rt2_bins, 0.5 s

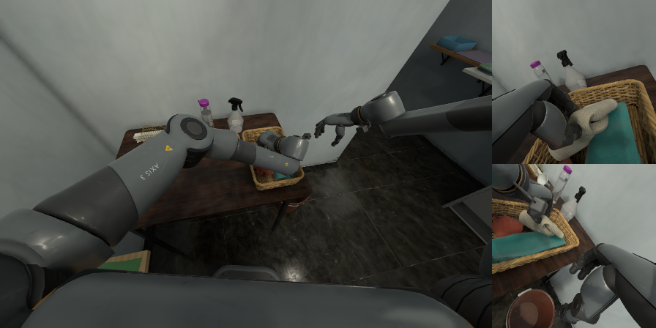R 640 -306 875, -1 -1 -100, 72 70 -1, 55, tips 17 11 124, 27 82 125, 6 83 125, -16 83 121. L 653 -70 811, 36 6 -93, -65 -70 -29, 7, tips 14 -37 122, 25 -60 124, 6 -61 124, -13 -56 121. Base. Head 3 53. Camera 125 4 1357, 60 3 -80, 5 -100 0

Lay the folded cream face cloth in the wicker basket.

0 128 128 128 128 128 128 108 128 128 128 128 128 128 128 128 128 128 128 128 124 132 105 141 139 144 254 128 128 128 128 128 128 128 128 128 128 128 128 128 128 128 128 128
